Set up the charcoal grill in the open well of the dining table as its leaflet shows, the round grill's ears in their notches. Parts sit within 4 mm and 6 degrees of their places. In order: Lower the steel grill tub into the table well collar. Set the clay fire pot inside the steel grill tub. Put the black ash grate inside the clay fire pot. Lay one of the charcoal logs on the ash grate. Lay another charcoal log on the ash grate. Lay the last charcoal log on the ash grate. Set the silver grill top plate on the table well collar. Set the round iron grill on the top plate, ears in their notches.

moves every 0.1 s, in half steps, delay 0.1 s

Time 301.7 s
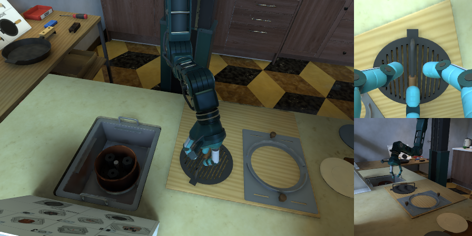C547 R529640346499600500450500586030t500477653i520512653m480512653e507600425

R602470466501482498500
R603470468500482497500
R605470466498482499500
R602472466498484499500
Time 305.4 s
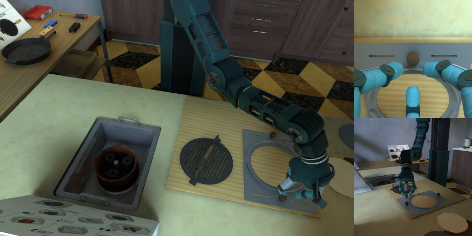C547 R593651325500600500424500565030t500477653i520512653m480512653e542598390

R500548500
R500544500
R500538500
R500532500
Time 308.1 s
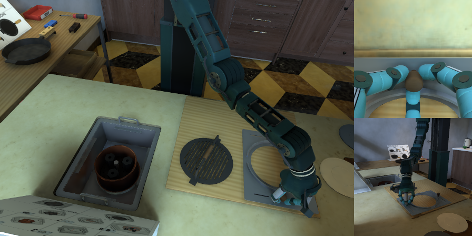C547 R593665324500600498425501566015t500485651i515508652m487507650e542598391

R496414488475500504500
R499400492471500506500
R501392498468500507500i468482475m529484479
R503390507465500507500
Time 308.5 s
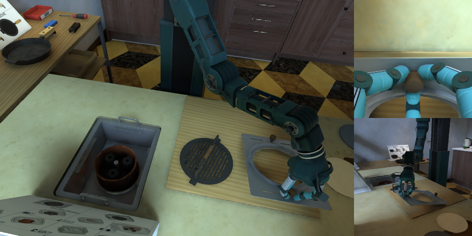C547 R592648322497598481424510564013t500486651i514508651m487507650e541604396

R503388520463500508500i468483475m530483477
R504390530463500508500
R504394532468500507500t500524485i468483475m531483476
R501398530474500506500i468483475
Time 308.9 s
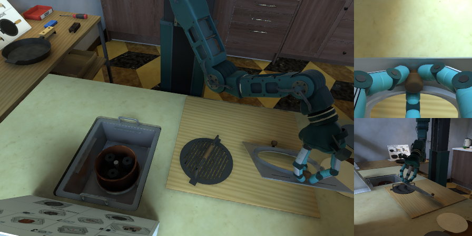C547 R592624324492589455423523559014t500486651i514508651m487508651e543608403

R487404515485500504500i468483475m532483475
R470414501496498502500i468484476
R446418489500494500500i468484476
R425422484502494501500i468484476
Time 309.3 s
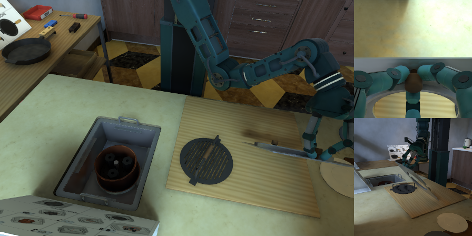C547 R590604328490582443422529555014t500486651i513508651m487508651e546606404

R412434482502494501500i468484476m532482474
R405450482503492500500i468484476m532482474
R396468485503492500500i468484476m532482474
R390480489i468484476
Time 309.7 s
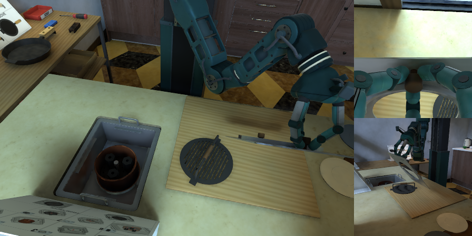C547 R572591324493581442419529551014t500486651i513508651m487508651e540604396

R387490494503496502500i468485476
R386492498i468485476m532482473
R386492503503498500500i468485476m532482473
R388492507i468485476m532482473
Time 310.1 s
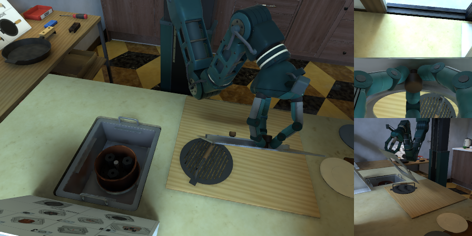C547 R548588322495581442417529548014t500486651i513508651m487508651e526606390

R387494511i468485477
R388494517i468485477m532482473
R387496521503502502500i468485477m533482473
R391498523503504502500i468486477m533482473
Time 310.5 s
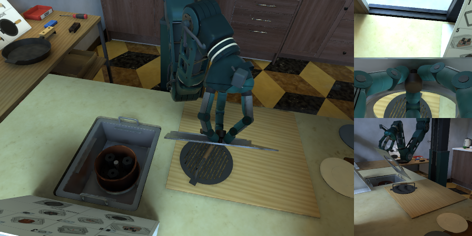C547 R524587325496581442417529547014t500486651i513508651m487508651e510608388

R393502527503506500500i468486477m533482473
R392508532503506500500t499523486i468486477m533482473
R394520536502506501500t499523486i468486477m533482473
R400530537502506501500t499523486i468486477m533482472
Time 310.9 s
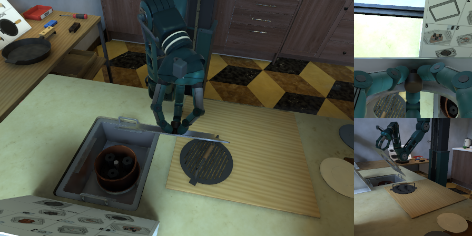C547 R501588330494581442418529550014t500486651i513508651m487508651e493610391

R405540541504506501500t499523486i468486477m533482472
R407542545504506501500t499523486i468486477m533482472
R409544546t499523486i468486477m533482472
R409544549502504501500t499523486i468487477m533482472
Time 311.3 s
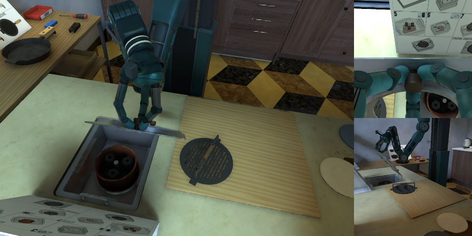C547 R480596339491581443420529553014t500486651i513508651m487508651e482616403

R415542551t499523486i468487477m533482471
R423540551503502500500t499523486i468487477m533482471
R435532544t499523486i468487477m534482471
R447526536t499523486i468487478m534482471
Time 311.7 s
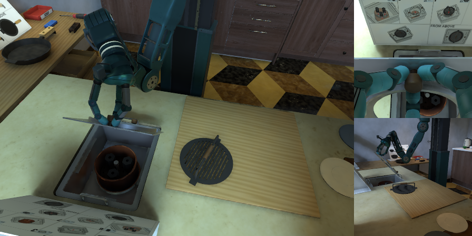C547 R461606350490581442421529554014t500486651i513508651m487508651e476621417

R463518528t499523487i468487478m534482471
R476512520t499523487i468487478
R488506511t499523486i468487478m534481470
R496500502504500501500t499523486i468487478m534481470
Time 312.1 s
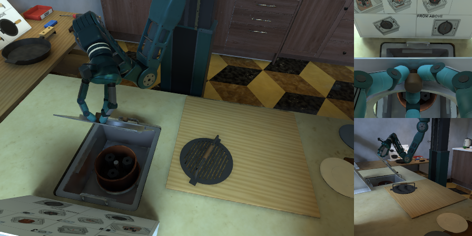C547 R452610356490581443421529555014t500486651i513508651m487508651e475622423

R500498500t499523487i468487478m534481470
Rt499523486i468487478
R500500503t499523486i468488478m534481469
R503510507503502500500t499522486i468488478m535481469
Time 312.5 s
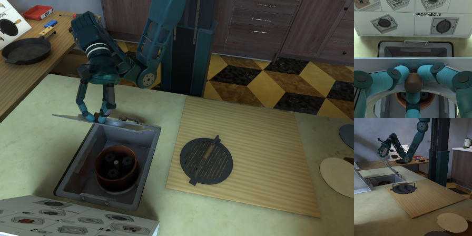C547 R452611356490582443421528555014t500486651i513508651m487508651e474622423

R502522511t499522487i468488478m535481469
R501530513t499522487i468488479m535481469
R500530510502502501500t499522487i468488479m535481469
R504526508t499522487i468488479m535481469
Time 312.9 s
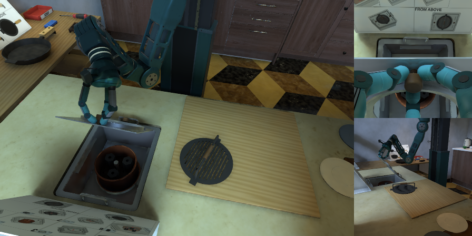C547 R452615358489582444422528556014t500486651i513508651m487508651e477624426

R507522507t499522487i468488479m535481468
R505520506503500500500t499522487i468488479m535481468
R500520500504500498500t499522487i468488479m535481468
R496526488510500497500t499522487i468488479m535481468
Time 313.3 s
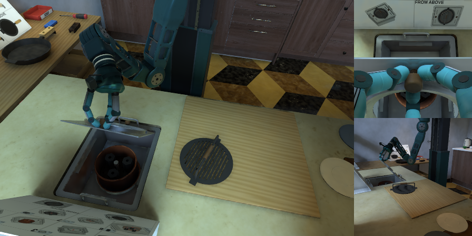C547 R453621359488582444422528556014t500486651i513508651m487508651e482626429

R492530473516500499500t499522487i468488479m535481468
R488540458521502498500t499522487i468489479m535481468
R484554450525502496500t499522487i468489479m535481468
R485566445529502494500t499522487i468489479m535481468
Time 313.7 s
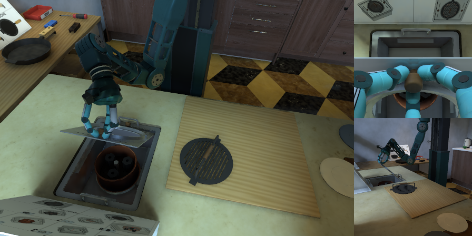C547 R451628354490587452423524559013t500486651i513508651m487507651e481625426

R483574444531502495500t499522487i468489479m534481468
R485582448532502493500t499522487i468489479m534481469
R486584454532502493500t499522488i468489479m533482471
R489584460531502495500t499522487i468489479m533482471
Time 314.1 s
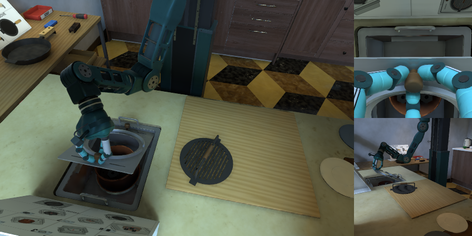C547 R448644342494596472425514564013t500486651i514508651m488507650e477620415

R490584466530502496500t499521487i468489479m533482470
R493574475525502496500t499522487i468489479m533482470
R495562482520502497500t499522488i468489479m532483472
R496544488513502499500t499522487i468489479m532483472
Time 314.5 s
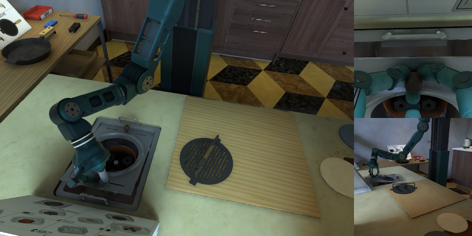C547 R446662336499600494426503567013t500486651i514508651m488507650e472613404

R497530493508502499500t499522487i468489479m532483472
R500514497t499522487i468489479m532483472
Rt499522488i468489479m532483473
R500498500499500502500t499522488i468489479m532483473
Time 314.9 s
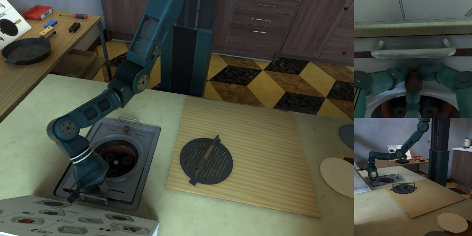C547 R445670334501600502426500568013t500486651i514508651m488507650e470608399

Rt499522488i468489479m532483473
R500500500498500503500t499522488i468489479m532483473
R500506500t499522487i468489478m532483472
R500514500t499522487i468489478m532483472
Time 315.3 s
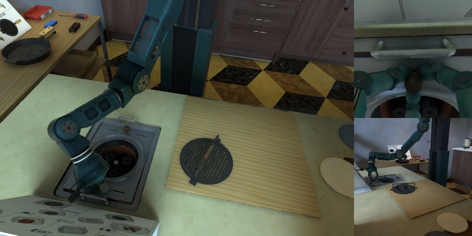C547 R445670334500600501426499567013t500486651i514508651m488507650e470609399

R500518500497500500500t499522487i467489478m532483472
R500520500t499522487i467489478m532483473
R499518502t499522487i467489478m531483474
R500516500t499522487i467488478m531484474
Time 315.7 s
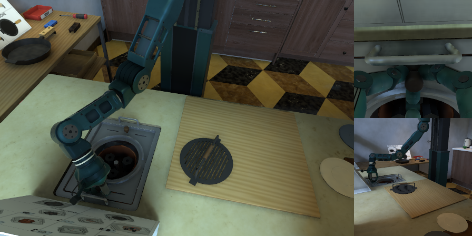C547 R445674334500600500426500567013t500485651i514508652m489507649e470609399

R500510500499502502500t499522487i467488478m531484475
Rt499522487i467488477m530484475
Rt499522487i467488477m530484476
Rt499522487i467488477m530484476
R502500501497500500500t499517491i475489484m524488483
R502498501t500506498i490497496m509495496
R500492500t500499500i501500500m500500501
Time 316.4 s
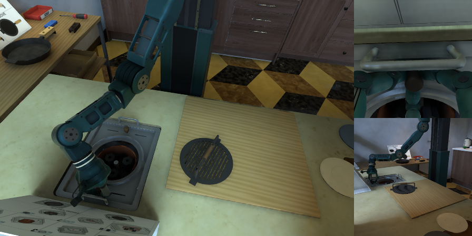C547 R445676334500600501426499567013t500485652i514508652m489506648e470608399

R500488500m499500500
R500482500t500499499i501500499m499501499
R500472500t500499499i500500499m499501499
R499462502t500495499i503502499m495503500
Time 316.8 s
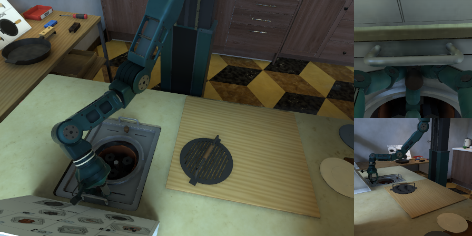C547 R445674334500600500426500568019t500482652i518510653m487508649e471609400

R500454503t500493500i504503499m492505502
R500448503t500495501i504502500m493504503
R502456501m497502503
R500468500m499501502
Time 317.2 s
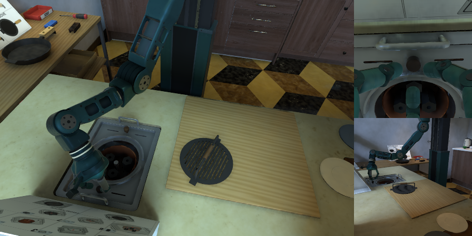C547 R445664335499600499426500568031t500476652i521512652m480511650e471610400

R500482500
hold
hold
hold
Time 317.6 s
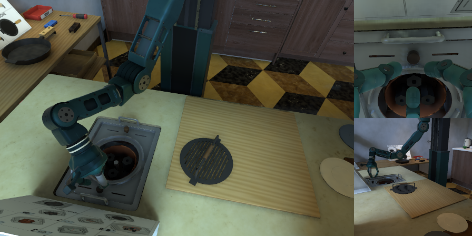C547 R445660335500600500426500568033t500475653i521512652m479512652e471610400

R518496505t500494500i505503500m495503500
R538492512500498500500t500493500i506503500m494503500
R561488521500496500500
R578484525500494500500
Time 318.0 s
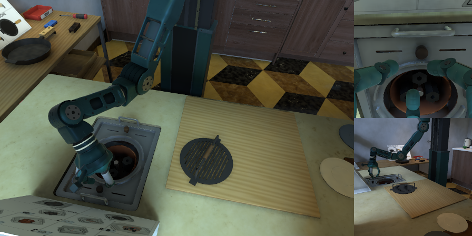C547 R450658336500600499426500567043t500470653i526515652m475515652e473612402

R590482529500494500500
R596480531501494498500
R597480532501494498500
R596480531501494498500
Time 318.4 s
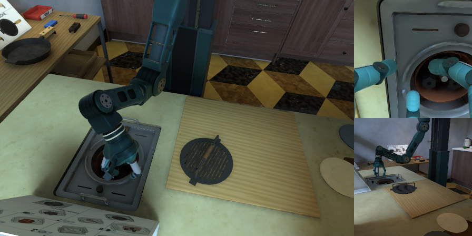C547 R470654342500600499423500564046t500469653i527516652m473515652e483619408

R596480531501494498500
R597480529501494498500
R597484532501492498500
R597486532500492500500
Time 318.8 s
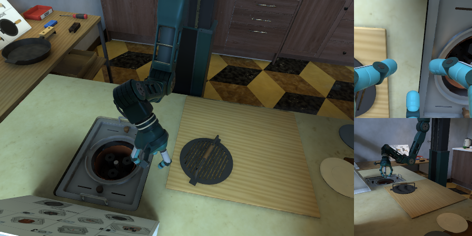C547 R491650349500600499420500560046t500469653i527516652m473515652e493624414

R597488532500494500500
R599490530501494498500
R597492529501494498500
R596492531501494498500
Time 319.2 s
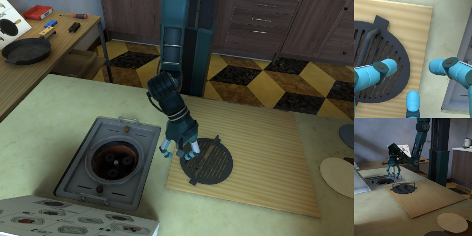C547 R512648356499600499417500556046t500469653i527516652m473515652e501626420

R591492530501494498500
R582492526500494500500
R564492520
R544494514501496498500
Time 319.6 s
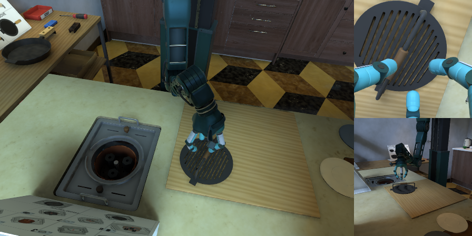C547 R531646362499600500415499552046t500469653i527516652m473515652e507627423

R523498506
R506500502
hold
hold
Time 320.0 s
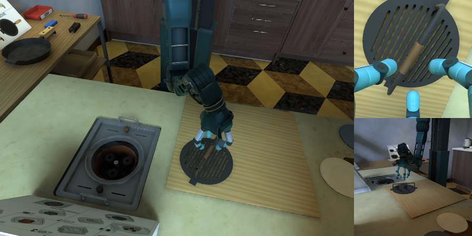C547 R535645363500600500414500551046t500469653i527516652m473515652e508627423

R500520500
R501542498
R501556498
R500560500
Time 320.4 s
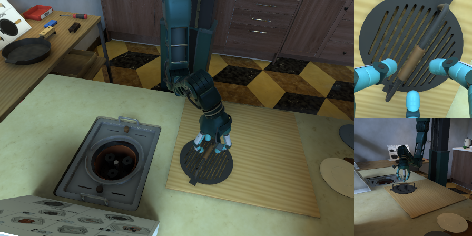C547 R535651363500600500414499551046t500469653i527516652m473515652e508628426

R500554500498500499500
R500540500
R499522502
hold
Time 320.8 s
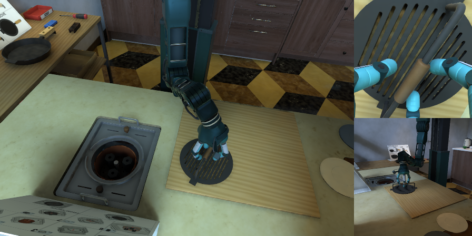C547 R535661363500600500414500551046t500469653i527516652m473515652e507629431

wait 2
R500502500t500506500i496498500m504497500
hold
R500500500t500506500i496498500m504497500
Rt500506500i496498500m504497500
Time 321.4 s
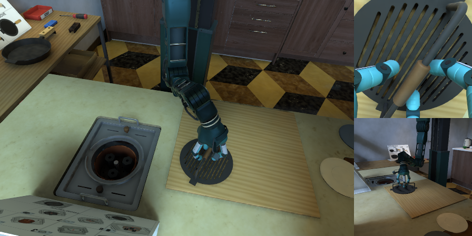C547 R535662363500600500414500551039t500473653i525514652m476514653e506629432

Rt500505500i496498500m504497500
Rt500505500i496498500m504497500
Rt500505500i496498500m505497500
Rt500505500i496498500m505497500
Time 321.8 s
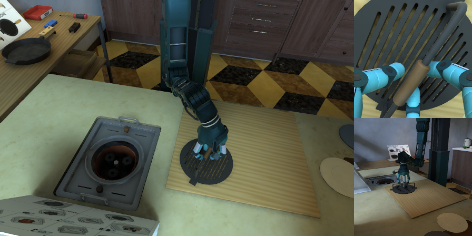C547 R535662363500600500414500551028t500480653i520512652m481511653e506629432

Rt500505500i496498500m505497500
Rt500505500i496498500m505497500
Rt500506500i496498500m505497500
Rt500506500i496498500m505497500
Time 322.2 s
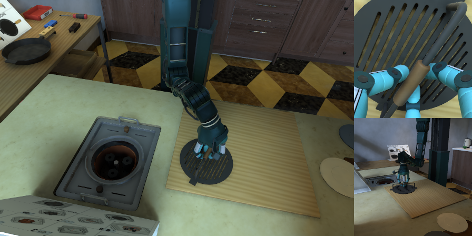C547 R535662363500600500414500551015t500486653i516509652m487508653e506629431

Rt500501500i496498500m505497500
Ri496498500m505497499
Ri496498500m506497499
R500498500i496498500
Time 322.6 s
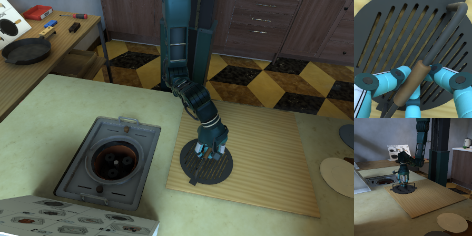C547 R535662363500600500414500551006t500488653i511507652m492505653e506629431

Ri496497500
Ri495497500
Rt500502499i498499499
Rt500513494i486492491m516491490
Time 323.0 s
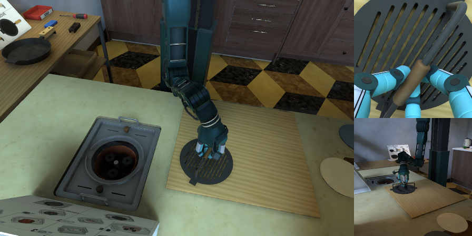C547 R535662363500600500414500551003t500488653i508504654m493504654e506629431

R498498499t500522487i475485479m528484478
R488492499500506500500t500528480i468481469m534480467
R473484500500512500500t500527481i469482471
R454480502500518500500
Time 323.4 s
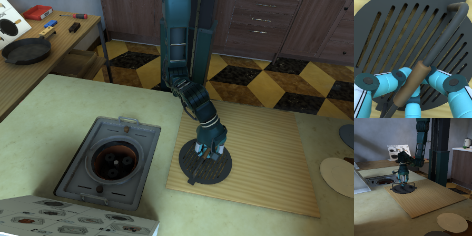C547 R533662363500600500415500553000t500492651i506503651m495503652e506629432

R441482505500524500500m533481469
R426480504500532500500
R419484504499536502500
R414490503499536502500
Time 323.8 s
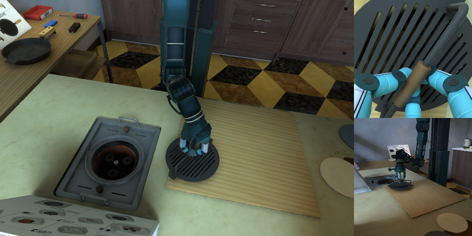C547 R520659363500600500428500569000t500492651i506503651m495503652e504630434

R413494505500536500500
R413494505499536502500
R414494503499536502500
R414494503499538502500
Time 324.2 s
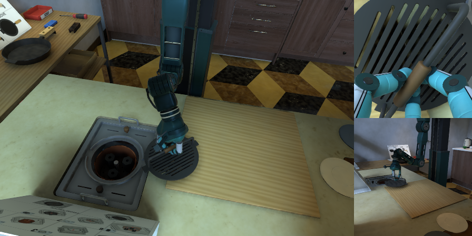C547 R501659364500600500449500586000t500492651i506503651m495503652e502630438

R413492502499538502500
R413492505499536502500
R413492505500536500500
R413494505502536501500
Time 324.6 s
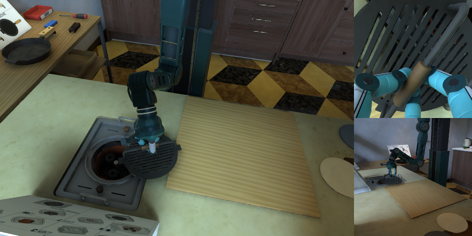C547 R482658365500600500474501597000t500492651i506503651m495503652e500630438

R414494503500536503500
R414494503499536502500
R419496504499536502500
R426502504500532503500t500526483
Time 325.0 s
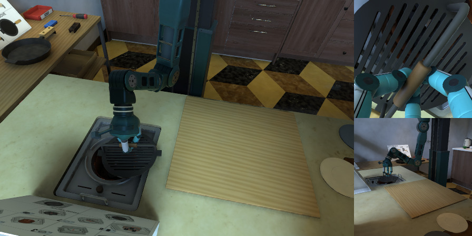C547 R464659366501600500501500600000t500492651i506503651m495503652e496629434

R438510505500526503500
R454514502499518502500
R474514502499512502500
R490508500
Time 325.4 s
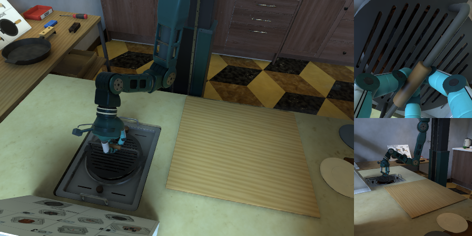C547 R452662366500600500519500598000t500492651i506503651m495503652e493629432

R497500500500502500500
hold
R502492501
R502494501
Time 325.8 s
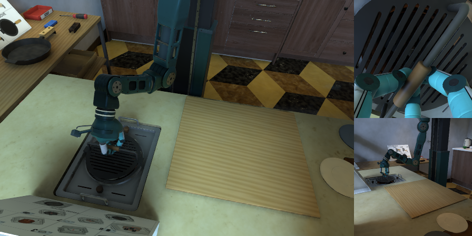C547 R451663366500600500520500598000t500492652i506503651m495503652e493629432

R502504501499496502500
R503512502499494502500
R502516504
R500514503
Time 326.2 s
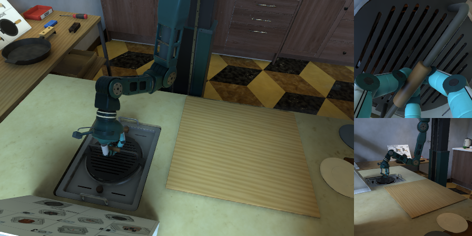C547 R451666367500600500518500598000t500492652i506503651m495503652e493629433

R500512500
R503510500
R503504500
hold
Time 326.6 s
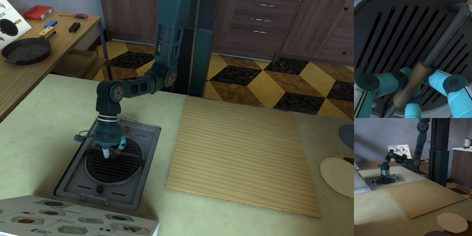C547 R451670367500600500518500598000t500492651i506503651m495503652e494629434

hold
R499502502t500514492i483490488m519489487
Rt500501500i499500500m501500500
R502502501t500499500i501500500m499500500
